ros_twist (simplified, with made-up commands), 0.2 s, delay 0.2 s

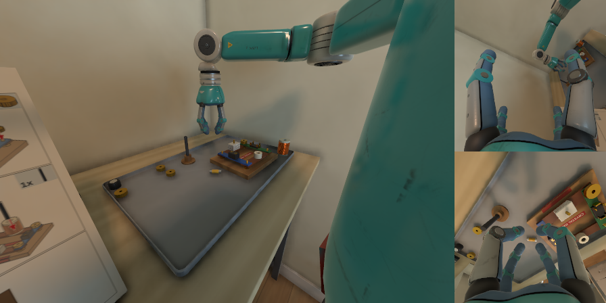R 462 -406 119, 1 0 -100, -100 -1 -1, 30, tips 0 -22 123, 22 0 123, 0 22 123, -22 0 123. L 339 -20 424, 28 -96 -7, -92 -25 -29, 126, tips 0 73 123, 73 0 123, 0 -73 123, -73 0 123. Base. Head -51 24. Camera 134 -72 248, 57 -71 -41, -78 -62 0

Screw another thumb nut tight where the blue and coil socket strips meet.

right_twist: {linear: {x: 0.027, y: 0.098, z: 0.003}, angular: {x: -0.01, y: 0.02, z: 1.62}}
right_gripper: {position: 0.030}
right_thumb: {thumb_x: 0.000, thumb_y: 0.000, thumb_z: 0.000}
right_index: {index_x: 0.000, index_y: 0.000, index_z: 0.000}
right_middle: {middle_x: 0.000, middle_y: 0.000, middle_z: 0.000}
right_ring: {ring_x: 0.000, ring_y: 0.000, ring_z: 0.000}
left_twist: {linear: {x: 0.000, y: 0.000, z: 0.000}, angular: {x: 0.00, y: 0.00, z: 0.00}}
left_gripper: {position: 0.126}
left_thumb: {thumb_x: 0.000, thumb_y: 0.000, thumb_z: 0.000}
left_index: {index_x: 0.000, index_y: 0.000, index_z: 0.000}
left_middle: {middle_x: 0.000, middle_y: 0.000, middle_z: 0.000}
left_ring: {ring_x: 0.000, ring_y: 0.000, ring_z: 0.000}
cmd_vel: {linear: {x: 0.000, y: 0.000}, angular: {z: 0.00}}
head: {pan: 0.00, tilt: 0.00}
